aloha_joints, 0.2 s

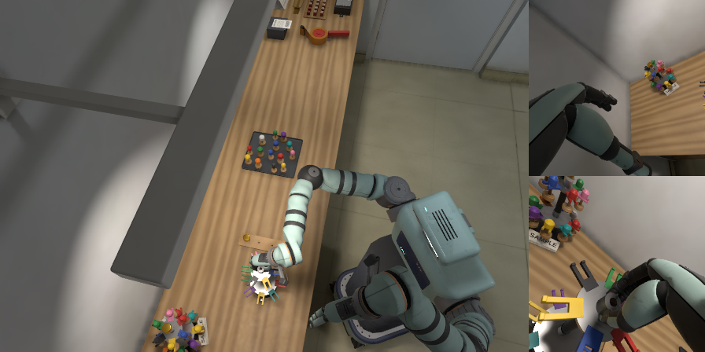R joints 104 51 -77 91 100 -109 130, 610 -142 263, 5 7 -100, 85 -53 1, 16, tips 13 23 104, 18 52 106, 4 50 105. L joints 151 45 -83 49 149 -131 84, 487 112 641, 0 0 -100, -100 0 0, 81, tips 13 10 103, 18 -89 104, 3 -90 105. Torso joints 223. Base. Camera 626 193 1498, -10 -49 -87, -95 30 -6
[2.638, 0.794, -1.449, 0.853, 2.606, -2.279, 1.474, 1.00, 0.013, 0.010, 0.103, 0.018, -0.089, 0.104, 0.003, -0.090, 0.105, 1.808, 0.890, -1.335, 1.580, 1.749, -1.904, 2.275, 0.19, 0.013, 0.023, 0.104, 0.018, 0.052, 0.106, 0.004, 0.050, 0.105, 0.223, 0.000, 0.000, 0.000]

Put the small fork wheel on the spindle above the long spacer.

[2.638, 0.794, -1.449, 0.853, 2.606, -2.279, 1.474, 1.00, 0.013, 0.010, 0.103, 0.018, -0.089, 0.104, 0.003, -0.090, 0.105, 1.797, 0.891, -1.338, 1.587, 1.735, -1.896, 2.278, 0.01, 0.014, 0.038, 0.100, 0.017, 0.042, 0.102, 0.004, 0.047, 0.104, 0.223, 0.000, 0.000, 0.000]
